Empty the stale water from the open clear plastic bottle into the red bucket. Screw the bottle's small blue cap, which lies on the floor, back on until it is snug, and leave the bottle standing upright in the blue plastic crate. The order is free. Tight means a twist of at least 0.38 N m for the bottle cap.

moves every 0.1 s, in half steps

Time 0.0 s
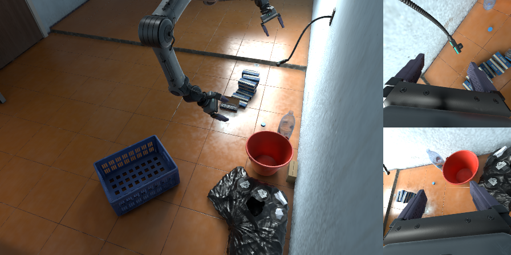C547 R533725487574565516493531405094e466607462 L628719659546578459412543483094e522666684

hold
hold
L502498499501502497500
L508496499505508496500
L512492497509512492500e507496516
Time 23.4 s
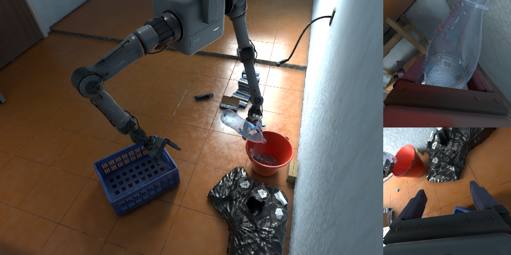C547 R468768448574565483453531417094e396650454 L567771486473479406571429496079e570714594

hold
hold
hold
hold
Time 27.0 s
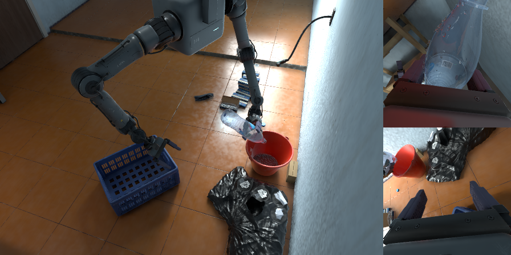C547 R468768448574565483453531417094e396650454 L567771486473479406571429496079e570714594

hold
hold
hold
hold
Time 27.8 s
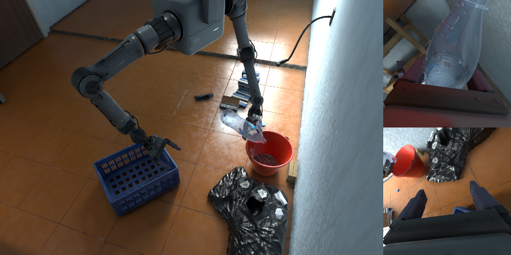C547 R468768448574565483453531417094e396650454 L567771486473479406571429496079e570714594

hold
hold
hold
L492506501500500489500
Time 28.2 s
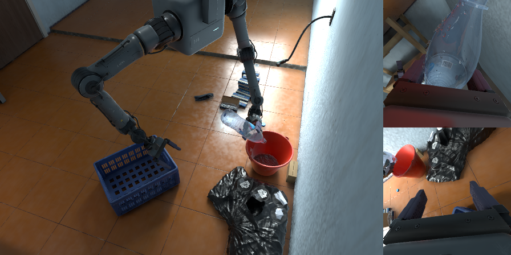C547 R468768448574565483453531417094e396650454 L567771486473479406571429496079e570714594

L483512501500500476500
L478516501499500468500
L477516502497500464500
L477516502497500464500
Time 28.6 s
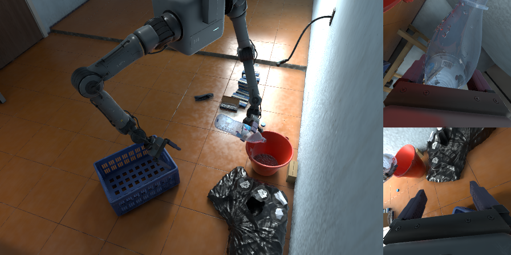C547 R468768448574565483453531417094e396650454 L563775486469485406553415497079e571714595

L477518502497500464500
L477518503497500464500
L477514503497500464500
L479510503500500465500
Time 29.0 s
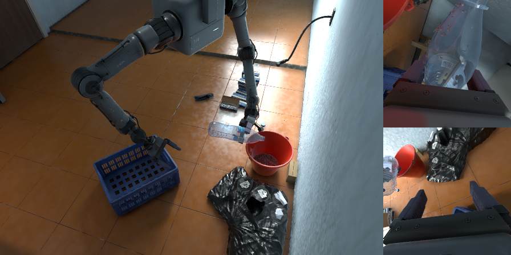C547 R468768448574565483453531417094e396650454 L558778487466492406527404499079e571714596

L483502501500500465500
L487492501497500464500
L490484502497500464500
L493476503497500464500
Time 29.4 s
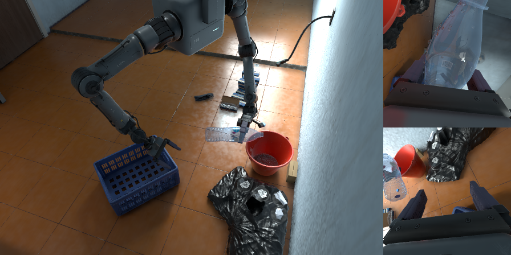C547 R468768448574565483453531417094e396650454 L555777487465500406500400500079e574713603

L495468502497500464500
L495466502498500466500
L496466502498502466500
L496468500497502464500
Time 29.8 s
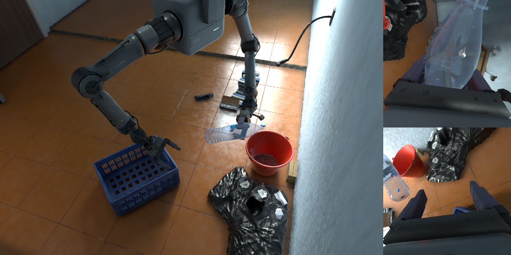C547 R468768448574565483453531417094e396650454 L554770488466509406473404501079e579710611

L496470500497502464500
L496474502497504464500
L495476502500506465500
L496478502500506465500
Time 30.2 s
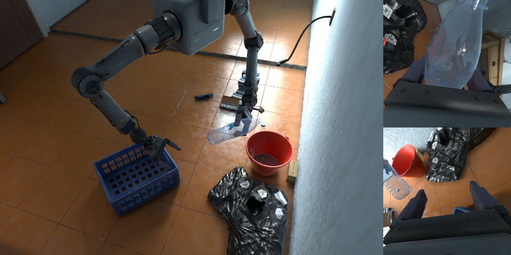C547 R468768448574565483453531417094e396650454 L553764488467517407447415504079e584707615

L495482502500508465500
L495484502502510464500
L495486502503512466500
L496488502503512466500
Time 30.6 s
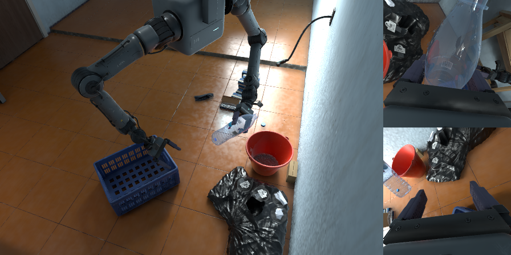C547 R468768448574565483453531417094e396650454 L552760488466527410427432507079e590703616

L495488502503510466500
L495488502503510466500
L495488502503512466500
L496488502503512466500
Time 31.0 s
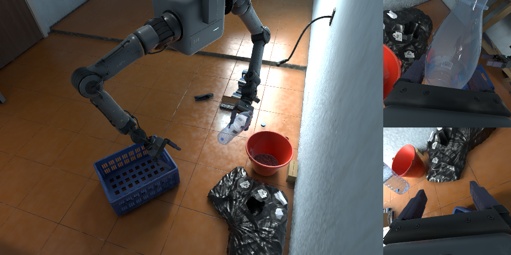C547 R468768448574565483453531417094e396650454 L550758489467538413412454513079e594700615

L497488503503510466500
L497488503503510466500
L495488502503512466500
L496488502503512466500
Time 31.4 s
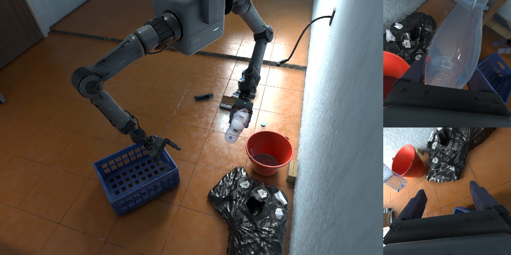C547 R468768448574565483453531417094e396650454 L550755490471548417405478521079e597698614

L498486501503510466500
L497488503503510466500
L497488503501510467500
L497488503501510471500
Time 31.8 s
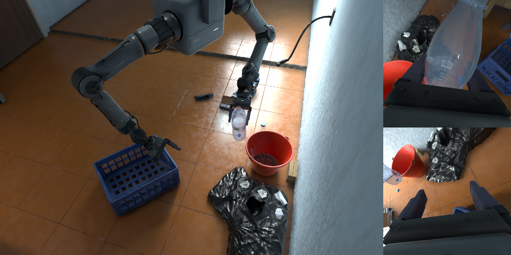C547 R468768448574565483453531417094e396650454 L549752490478555420404503528079e599697613

L498492501501508478500
L500494500501504488500
hold
L500500500
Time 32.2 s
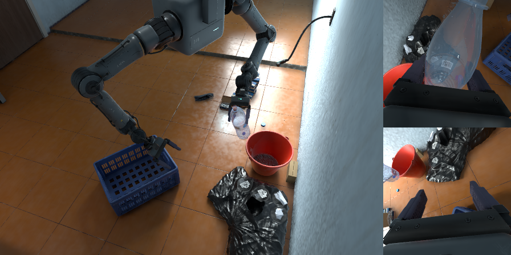C547 R468768448574565483453531417094e396650454 L549751490481558421406513532079e600697612

L500500500500500500500
hold
hold
hold
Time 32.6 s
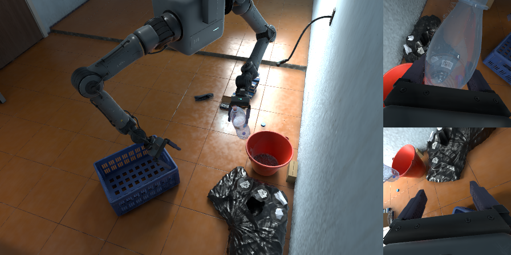C547 R468768448574565483453531417094e396650454 L549751490481558421406513532079e600697612

hold
B499504507
B496512519
B492522534
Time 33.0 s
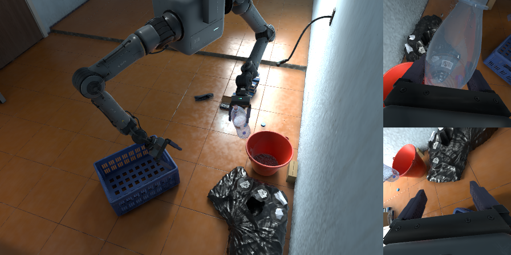C547 R470767448574565484455531416094e400650454 L551751492483558420405513529079e600697616

B489530547
B487536557
L505502511 B485541565
B483544570
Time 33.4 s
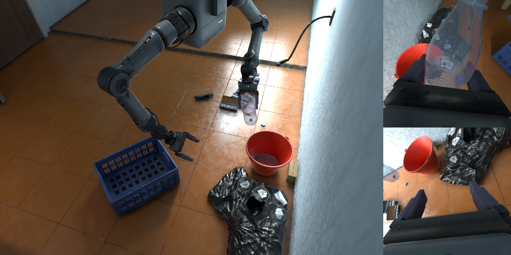C547 R497768462576565497470531410094e425650454 L569751519497558419402513513079e595697648

B483544572
B483543570
B484541565
B486536558
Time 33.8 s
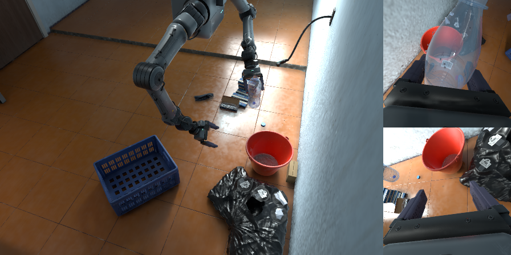C547 R525768484575565513490531406094e456650461 L583751555514558420401513492079e581697686

B489529548
B493521535
B496513520
B499505509
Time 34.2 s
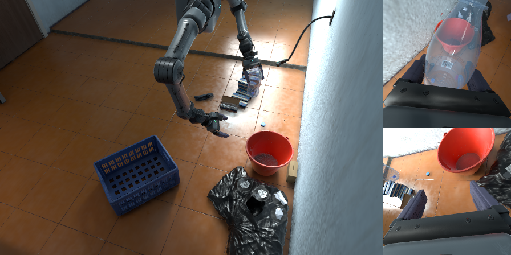C547 R537768498573565522500531405094e472650467 L587751575523558422403513481079e570697705

B503505510
B507513522
B511523538
B514531551
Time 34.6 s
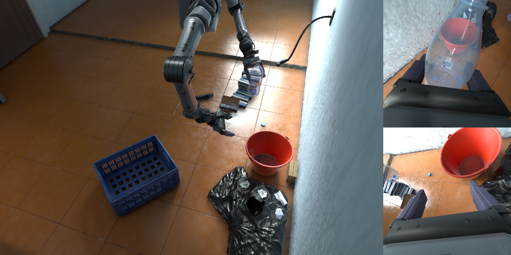C547 R547767501571566526506531405094e485650469 L591751581528558423404512474079e568697713

B516537561
B517541568
B518543571
B518542571
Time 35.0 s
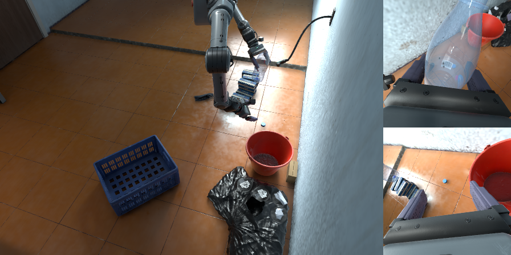C547 R580768530564565540526531408094e525650483 L607751617543558431411513456079e556697739

B517540568
B516537563
B514532554
B511525542
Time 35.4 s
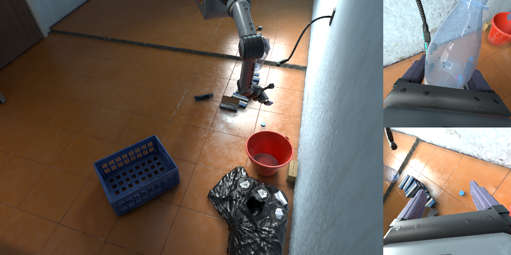C547 R604768561555565552543531415094e559650504 L614751652556558441421513439079e540697760

B507516528
B503507513
hold
hold
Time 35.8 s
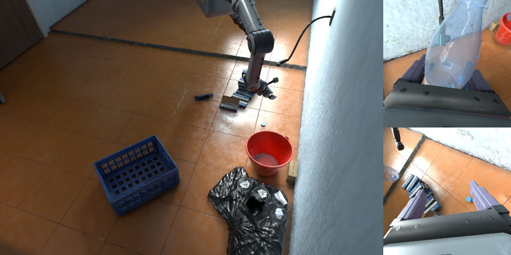C547 R609768569552565555547531417094e567650510 L614751661559558443425513435079e535697766

hold
hold
L501500508502500499500
hold
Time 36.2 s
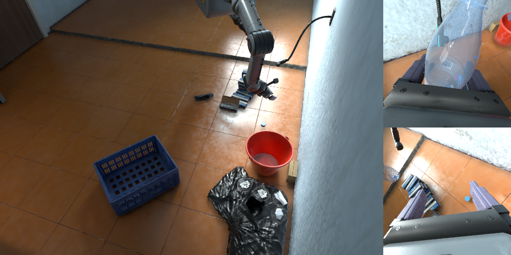C547 R609768568553565555547531417094e567650510 L614751660559558444425513435079e535697765

hold
hold
hold
hold
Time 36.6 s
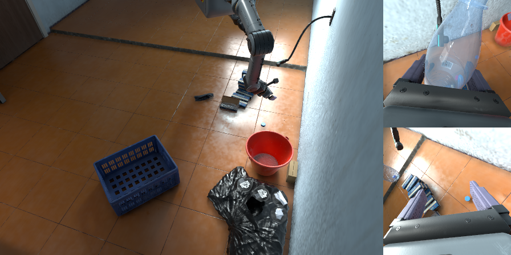C547 R608768568553565555547531417094e567650510 L614751659559558444425513435079e535697765

hold
hold
hold
hold
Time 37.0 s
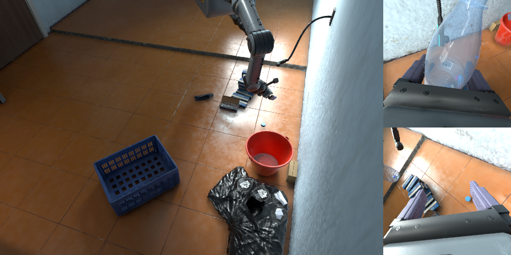C547 R609768568553565555547531417094e567650510 L614751660559558444425513435079e535697765

hold
hold
hold
hold
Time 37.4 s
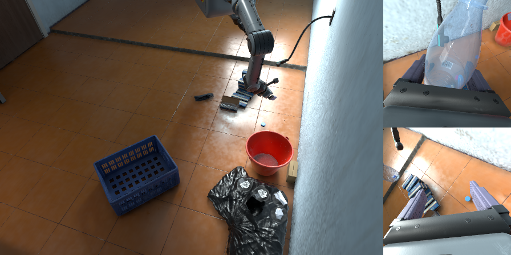C547 R609768568553565555547531417094e567650510 L614751660559558444425513435079e535697765

hold
hold
R501508502491492504495
R502516505482484508489
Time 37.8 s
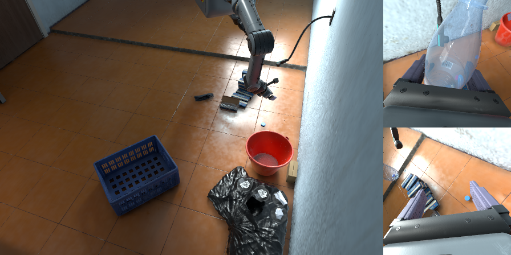C547 R608769568550567554549530418094e568649510 L614751659559558444425513435079e535697765

R506518508475480509500
R506520508474476509482
R504520509474476511500
R503520507473476512490
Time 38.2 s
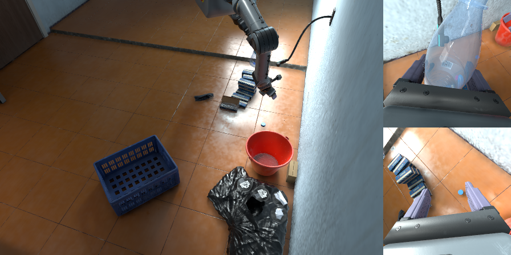C547 R610773570537580547560518422076e571647510 L614751660559558444425513435079e535697765

R501520506473476512500
R503522507474476511494
R505528507473478512500
R504534505473478512495
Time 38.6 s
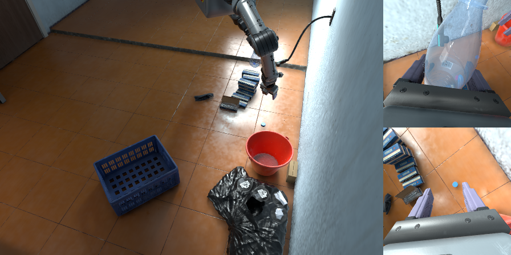C547 R610778572522591535572509432064e572652511 L614751659559558444425513435079e535697765

R502548505473476512500
R502564505473476512497
R502584505474478511500
R504600505477480508500
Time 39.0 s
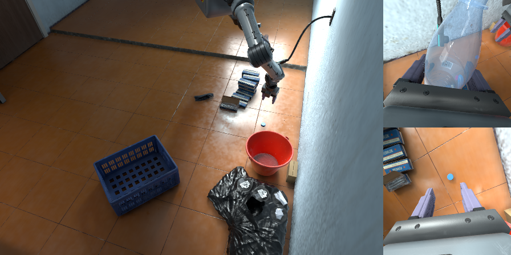C547 R611792572509598518583503444056e570671518 L614751659559558444425513435079e535697765

R502608505482484508500
R502610504484486507500
R501608502485488505500
R503604501486490504500
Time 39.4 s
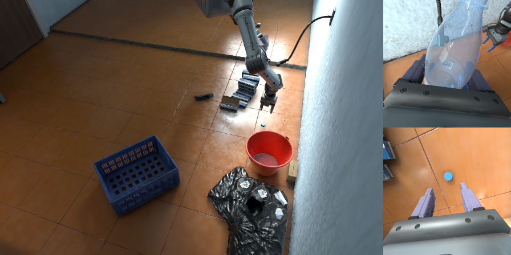C547 R612817573503600506589501454056e572691533 L614751660559558444425513435079e535697765

R502588499489492505500
R502566499493494503500
R501536497494496501500
hold
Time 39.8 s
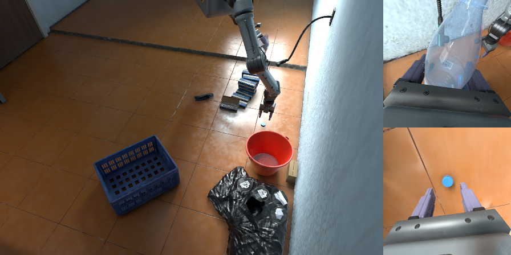C547 R612832574500600500591500459056e576700546 L614751660559558444425514435079e535697765

hold
hold
hold
R501500502
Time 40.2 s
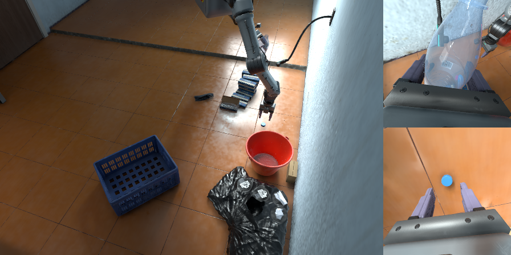C547 R612831573500600500591500459056e576700546 L614751659559558444425513435079e535697765

hold
R501500502
hold
R500500500
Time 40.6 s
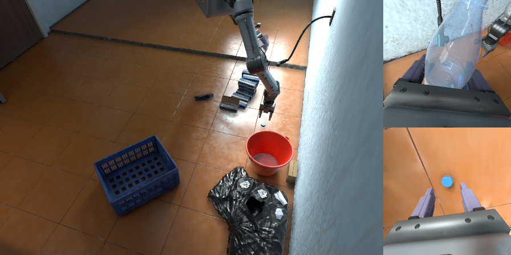C547 R612832574500600500591500459056e576701546 L614751660559558444425513435079e535697765

hold
hold
hold
hold
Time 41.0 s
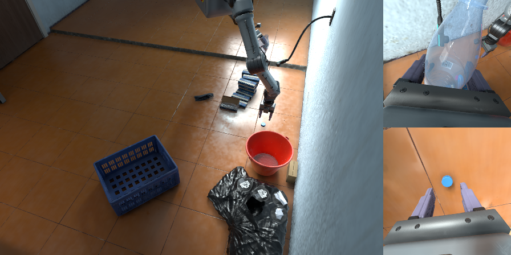C547 R612832574500600500591500459056e576701546 L614751660559558444425513435079e535697765

hold
hold
hold
hold
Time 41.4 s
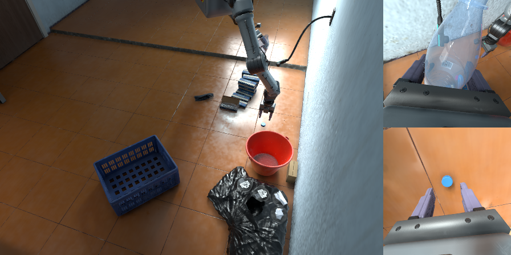C547 R612832574500600500591500459056e576701546 L614751660559558444425513435079e535697765

hold
hold
hold
hold
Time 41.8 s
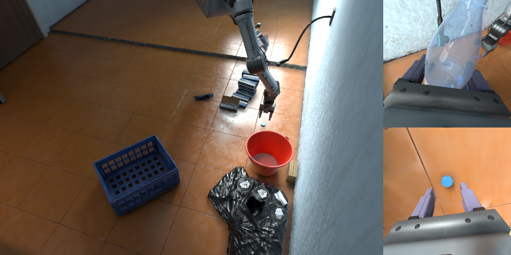C547 R612832574500600500591500459056e576701546 L614751660559558444425513435079e535697765

hold
hold
hold
hold
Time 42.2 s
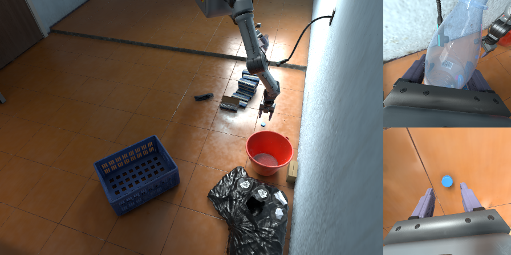C547 R612832574500600500591500459056e576701546 L614751660559558444425513435079e535697765

hold
R499528498502500499497e517510523
R498556496e531520550
R500560500e529526566
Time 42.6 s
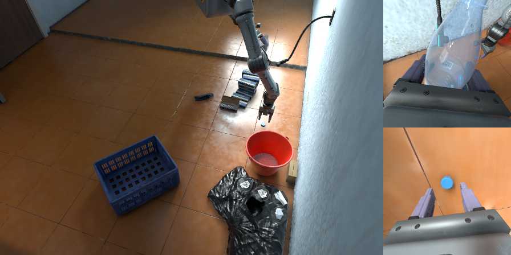C547 R612838573500600501591500459056e579703552 L614751659559558444425513435079e535697765

R501554502500500500500e523528573
R500546500e520526574
R502534499500500500495e516520572
R501518497e509512546
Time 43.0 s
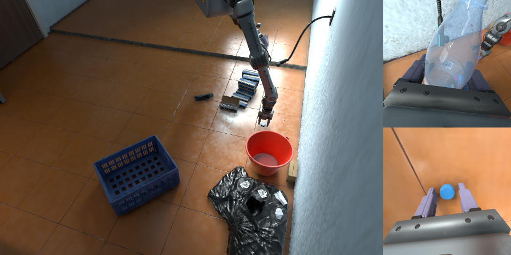C547 R612848573500600501591500459048e584708568 L614751660559558444425513435079e535697765

hold
hold
R499500498498500501460
R498500501500500500460
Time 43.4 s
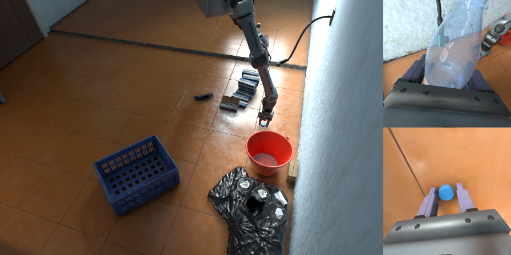C547 R612849573500600500591500459034e584709570 L614751659559558444425513435079e535697765

R499500503500500500466
hold
hold
hold
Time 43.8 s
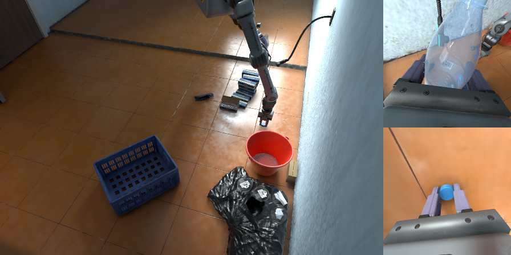C547 R612849573500600500591500459030e584709570 L614751660559558444425513435079e535697765

hold
hold
R500500500
R499500498
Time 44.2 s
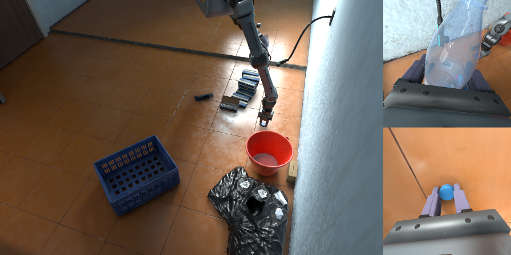C547 R612849573500600500591500459030e584709570 L614751660559558444425513435079e535697765

hold
hold
hold
hold
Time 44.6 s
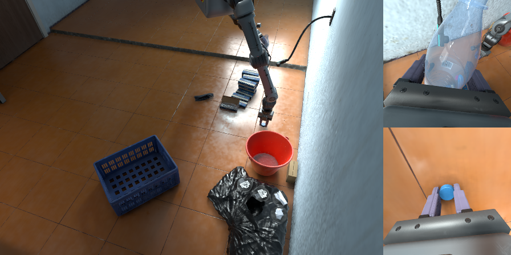C547 R612849573500600500591500459030e584709570 L614751659559558444425513435079e535697765

hold
hold
hold
hold
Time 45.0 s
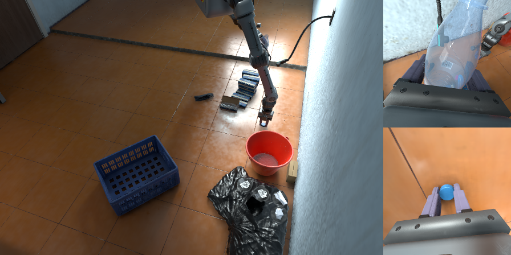C547 R612849573500600500591500459030e584709570 L614751660559558444425513435079e535697765

hold
R500478500502494499500
R501454502504486498500
R502440495503482497500
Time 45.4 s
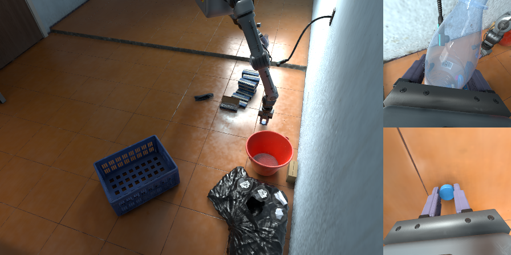C547 R612844574501600501593500463030e584705559 L614751660559558444425513435079e535697765

R502424495504478498500
R500404500505472498500
R500394504507470497500
R501392506507470497500
